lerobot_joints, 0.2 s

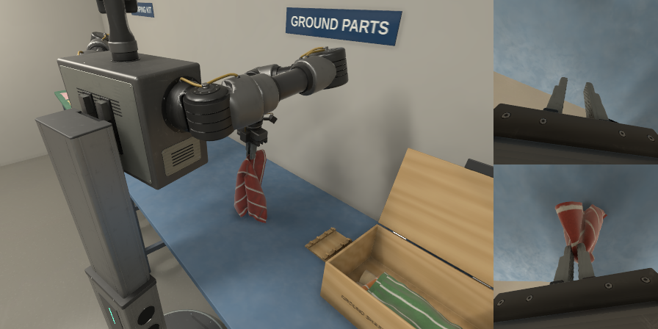R joints 98 20 -105 125 -69 -7 23, 418 -101 277, 7 13 -99, -15 -98 -14, 9. L joints 104 57 -123 125 -68 -6 -25, 399 379 242, 0 1 -100, 0 -100 -1, 29. Torso joints 944. Base. Camera -370 -711 803, 68 54 -49, 62 -79 -1
{"right_j1.pos": 97.7, "right_j2.pos": 19.8, "right_j3.pos": -105.4, "right_j4.pos": 125.3, "right_j5.pos": -69.4, "right_j6.pos": -7.0, "right_j7.pos": 22.6, "right_grip.pos": 8, "left_j1.pos": 104.1, "left_j2.pos": 57.3, "left_j3.pos": -123.5, "left_j4.pos": 124.9, "left_j5.pos": -68.3, "left_j6.pos": -5.8, "left_j7.pos": -25.5, "left_grip.pos": 26, "t1.pos": 943.5, "forward.pos": 0.0, "left.pos": 0.0, "turn_left.pos": 0.0}

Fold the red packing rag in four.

{"right_j1.pos": 97.7, "right_j2.pos": 19.7, "right_j3.pos": -105.3, "right_j4.pos": 125.3, "right_j5.pos": -69.4, "right_j6.pos": -7.0, "right_j7.pos": 22.7, "right_grip.pos": 6, "left_j1.pos": 104.1, "left_j2.pos": 57.3, "left_j3.pos": -123.5, "left_j4.pos": 124.9, "left_j5.pos": -68.3, "left_j6.pos": -5.8, "left_j7.pos": -25.5, "left_grip.pos": 26, "t1.pos": 943.5, "forward.pos": -0.2, "left.pos": 0.0, "turn_left.pos": 0.0}
